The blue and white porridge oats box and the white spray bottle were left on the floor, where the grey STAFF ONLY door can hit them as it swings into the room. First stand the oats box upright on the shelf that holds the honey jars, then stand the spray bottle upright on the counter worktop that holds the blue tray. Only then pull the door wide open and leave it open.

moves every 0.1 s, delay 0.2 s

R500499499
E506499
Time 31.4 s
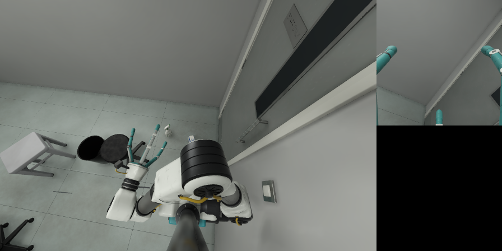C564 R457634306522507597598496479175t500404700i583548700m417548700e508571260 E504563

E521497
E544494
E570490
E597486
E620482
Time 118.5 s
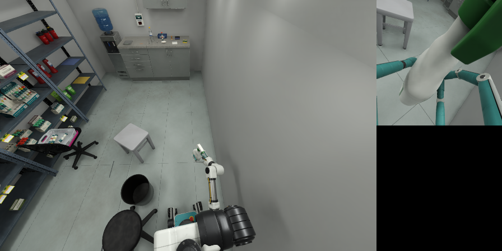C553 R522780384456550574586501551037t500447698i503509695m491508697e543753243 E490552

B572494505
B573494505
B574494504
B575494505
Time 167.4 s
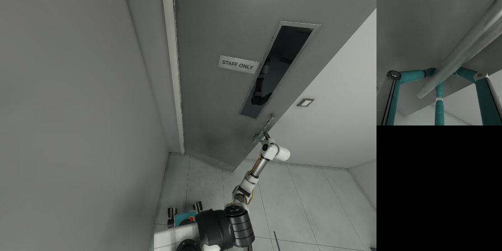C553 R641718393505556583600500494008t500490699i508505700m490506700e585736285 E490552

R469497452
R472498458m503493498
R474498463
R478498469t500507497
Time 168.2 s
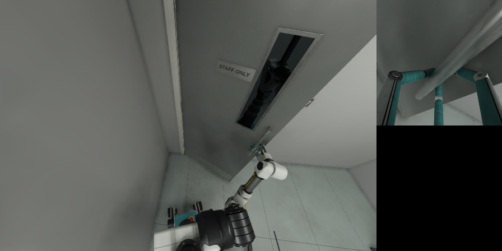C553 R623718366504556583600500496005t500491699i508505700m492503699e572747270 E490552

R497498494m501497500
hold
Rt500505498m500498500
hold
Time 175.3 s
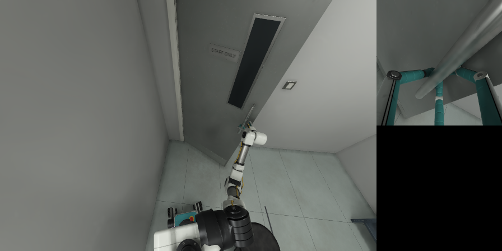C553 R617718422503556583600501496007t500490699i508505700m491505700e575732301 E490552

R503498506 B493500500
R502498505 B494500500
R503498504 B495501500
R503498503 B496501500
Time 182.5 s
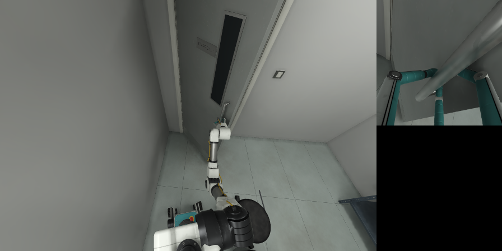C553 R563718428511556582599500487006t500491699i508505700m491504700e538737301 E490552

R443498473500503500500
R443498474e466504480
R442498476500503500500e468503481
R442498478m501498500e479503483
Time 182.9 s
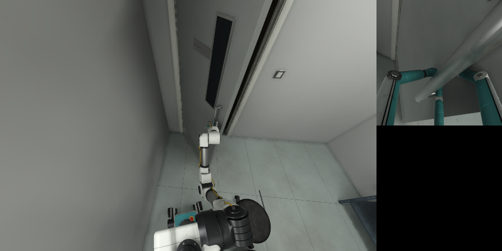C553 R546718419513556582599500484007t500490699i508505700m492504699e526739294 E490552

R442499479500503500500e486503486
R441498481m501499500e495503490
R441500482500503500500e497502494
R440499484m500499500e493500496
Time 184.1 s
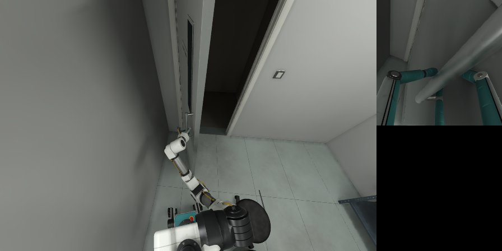C553 R494718406520556581597500476007t500490699i508505700m491505700e516738290 E490552

R438499498e476479515
R438499499500502500500e476477517
R439499501500502500500e474475516
R443499502500502500500e471474513
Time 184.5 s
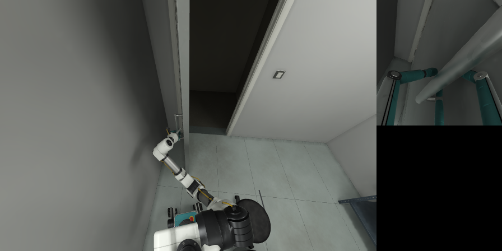C553 R475718405522556580596500473007t500490699i508505700m491505700e510733294 E490552

R447499503500502500500e474473514
R453499503e479474516
R459499504500501501500m501501500e481475514
R466499504500501501500e482478510
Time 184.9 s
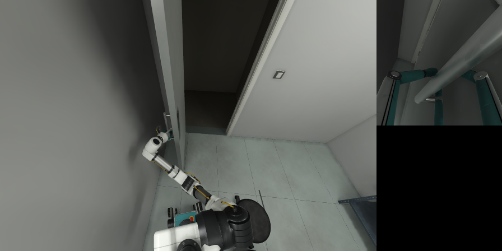C553 R458719406525556579596499471007t500490699i508505700m491504700e502725299 E490552

R471499503e483480506
R477498502e487484506
R483499502e492487506
R490499501500500500500e496491506
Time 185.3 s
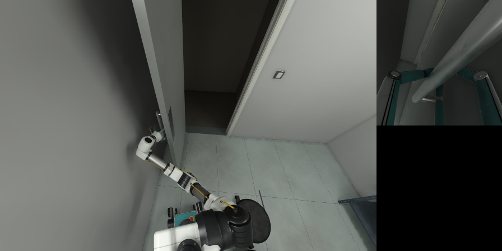C553 R447719407526556579595500469007t500490699i508505700m492505700e495716303 E490552

R495499500
Rt500502500
hold
hold
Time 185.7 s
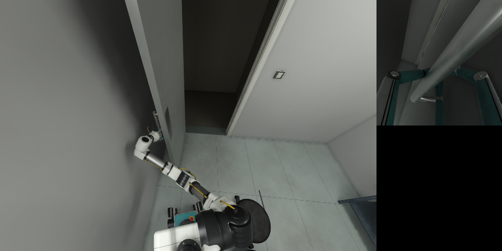C553 R444719407526556579595500469007t500489700i508505700m492505700e494714304 E490552

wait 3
R501499499
R502500499t500501499
R503500500
hold
R501499499
hold
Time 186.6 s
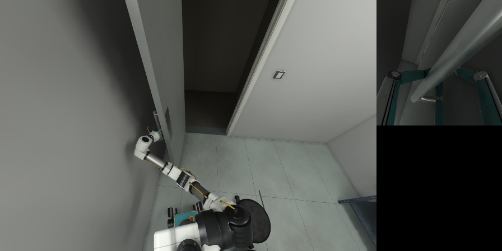C553 R445719408526556579595500469007t500490699i508505700m492505700e495715304 E490552

Rt500500501
Rt500499501
Rt500496500i503502500m497502500
Rt500491500i508505500m492505500
Rt500486500i512507500m487507500
Rt500483500i515509500m485508500
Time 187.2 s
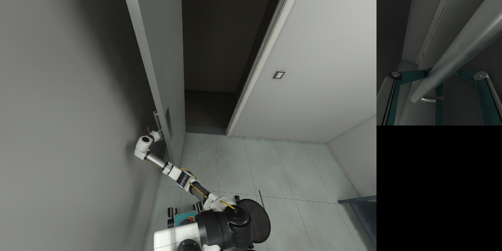C553 R445719408526556579595500469010t500488699i510505700m490506700e494715304 E490552

Rt500484500i514508500m486508500
Ri510506500
Ri508505500
Ri505504500
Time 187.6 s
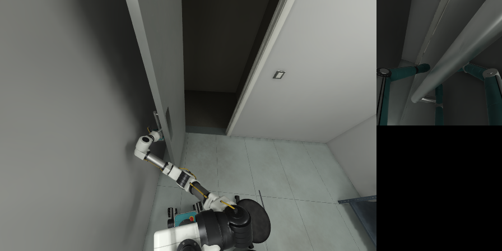C553 R445719408526556579595500469049t500468700i526514699m473515700e495715304 E490552

R500499498i502502500
R498499492i499500500
R495499483
R491498473e498506492
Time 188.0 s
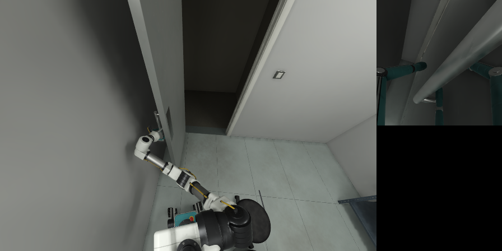C553 R445719408526556579595500469057t500466700i531518699m470517700e494715304 E490552

R489499465e501507494
R488499458e502509492
R488499453500499500500
R488499449500498500500
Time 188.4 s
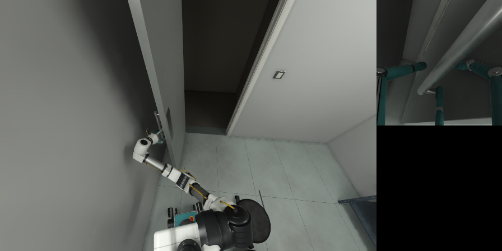C553 R442719400525556579595500470056t500466700i530517699m470517700e495717301 E490552

R489499448500497500500
R491499452500497500500
R493499458500497500500
R494499466e500509487
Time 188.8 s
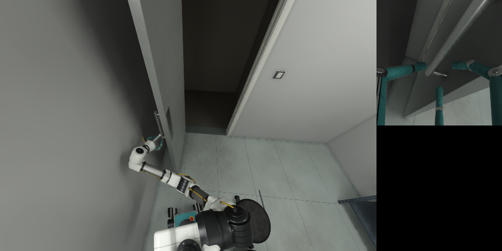C553 R439719384523556580596500472056t500466700i530517699m470517700e494722295 E490552

R495499473500498500500
R497499483
hold
hold
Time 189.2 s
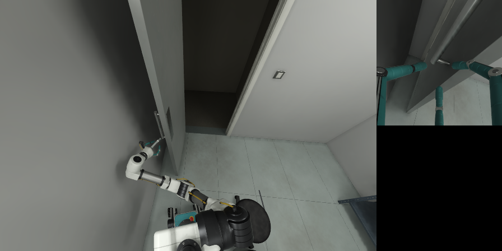C553 R437719375521555580597500474056t500466700i530517699m470517700e494725291 E490552

hold
hold
hold
hold
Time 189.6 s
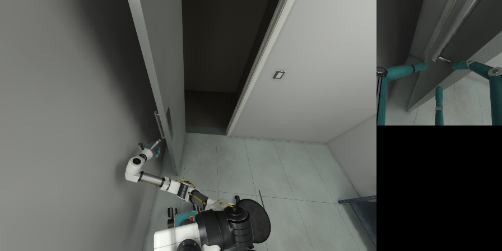C553 R436719373521556581597500475056t500466700i530517699m470517700e494725291 E490552

hold
hold
hold
hold
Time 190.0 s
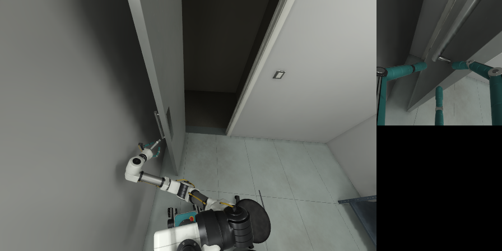C553 R436719373521556580597500475056t500466700i530517699m470517700e494725291 E490552

hold
hold
hold
hold
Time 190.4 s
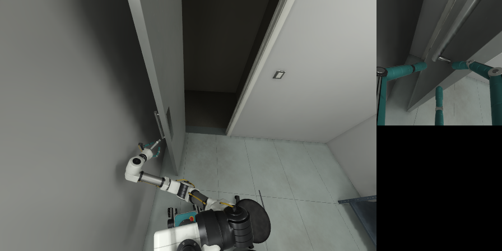C553 R436719373521556580597500475056t500466700i530517699m470517700e494725291 E490552

done
